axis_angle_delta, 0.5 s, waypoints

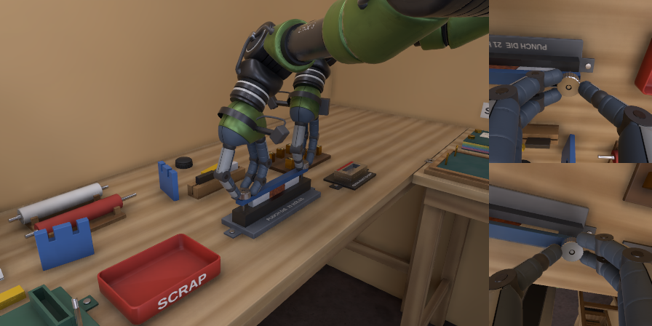R 523 -95 80, 1 0 -100, 31 -95 0, 17, tips 0 -18 145, 12 15 146, -12 17 146. L 523 90 80, 1 0 -100, 4 100 0, 17, tips 0 17 144, 12 -17 146, -12 -17 145. Base. Camera 121 535 368, 62 -69 -37, -75 -67 0

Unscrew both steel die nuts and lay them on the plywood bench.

right position: -0.1 -0.1 0.0; rotation: -0.01 0.01 1.00 69.9; gripper: 0.2; thumb: 0.0 1.2 -0.4; index: 0.0 -0.7 -0.2; middle: 0.0 -0.8 -0.3
left position: -0.1 -0.1 0.0; rotation: 0.00 0.01 1.00 75.2; gripper: 0.2; thumb: 0.0 -1.0 -0.3; index: 0.0 0.7 -0.2; middle: 0.0 0.5 -0.1
base: 0.0 -0.1 0.0
